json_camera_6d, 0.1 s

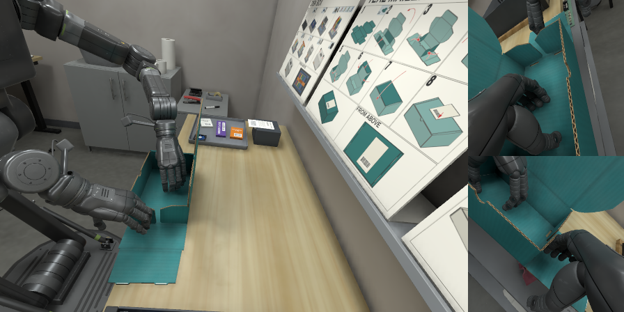R -260 156 517, -12 77 62, 95 -9 29, 74, tips 15 2 124, 21 91 126, 4 92 125, -12 93 121, -28 93 108. L -211 79 680, -13 83 54, -39 -55 74, 49, tips 15 -14 124, 21 -79 125, 4 -79 125, -12 -79 122, -27 -82 109. Base. Camera 1303, 13 -83 -55
{"right": {"position": [-0.260, 0.156, 0.517], "rotation": [-0.280, -0.629, 0.725, 0.952, -0.086, 0.294], "gripper": 0.074, "thumb": [0.015, 0.002, 0.124], "index": [0.021, 0.091, 0.126], "middle": [0.004, 0.092, 0.125], "ring": [-0.012, 0.093, 0.121], "little": [-0.028, 0.093, 0.108]}, "left": {"position": [-0.211, 0.079, 0.680], "rotation": [-0.911, 0.113, -0.397, -0.391, -0.546, 0.741], "gripper": 0.049, "thumb": [0.015, -0.014, 0.124], "index": [0.021, -0.079, 0.125], "middle": [0.004, -0.079, 0.125], "ring": [-0.012, -0.079, 0.122], "little": [-0.027, -0.082, 0.109]}, "base": [0.000, 0.000, 0.000]}

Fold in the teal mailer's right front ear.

{"right": {"position": [-0.265, 0.129, 0.549], "rotation": [-0.247, -0.610, 0.753, 0.955, -0.021, 0.297], "gripper": 0.075, "thumb": [0.015, 0.002, 0.124], "index": [0.021, 0.092, 0.126], "middle": [0.004, 0.092, 0.125], "ring": [-0.012, 0.093, 0.121], "little": [-0.028, 0.093, 0.108]}, "left": {"position": [-0.215, 0.085, 0.689], "rotation": [-0.912, 0.105, -0.397, -0.385, -0.553, 0.739], "gripper": 0.054, "thumb": [0.013, -0.013, 0.125], "index": [0.021, -0.080, 0.125], "middle": [0.004, -0.082, 0.126], "ring": [-0.012, -0.080, 0.122], "little": [-0.027, -0.082, 0.109]}, "base": [0.000, 0.000, 0.000]}
